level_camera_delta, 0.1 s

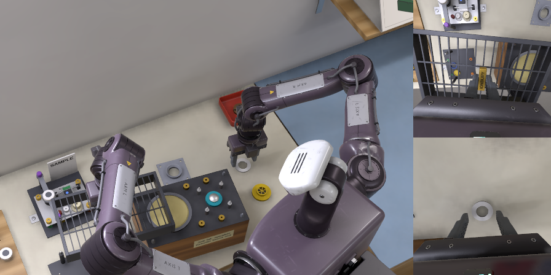R 230 1767 1166, 0 100 0, 94 0 34, 58. L -140 1557 864, 0 100 0, 94 0 34, 14. Base. Camera 1802, 5 82 58, 100 -7 0

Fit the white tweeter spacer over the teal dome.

R500515500500500500500 L500499500500500500486 B500500500
